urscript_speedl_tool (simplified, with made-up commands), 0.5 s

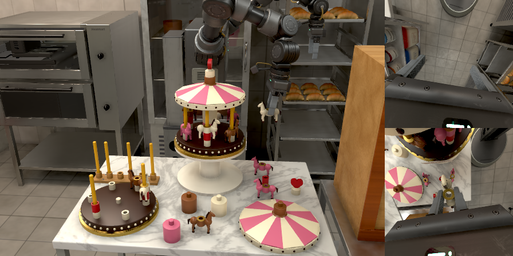R 267 483 1246, -17 99 0, 0 0 100, 25. L 545 392 1721, 0 100 0, 13 0 99, 110. Base. Camera 755, -1 40 92, 100 2 0

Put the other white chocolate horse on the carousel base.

right: speedl(in_tool([0.086, -0.206, -0.065, 0.08, 0.00, -0.44]), a=5)
right: rq_move(202)
left: speedl(in_tool([0.000, 0.000, 0.000, 0.00, 0.00, 0.00]), a=5)
left: rq_move(0)
set_base([0.000, 0.000, 0.000])
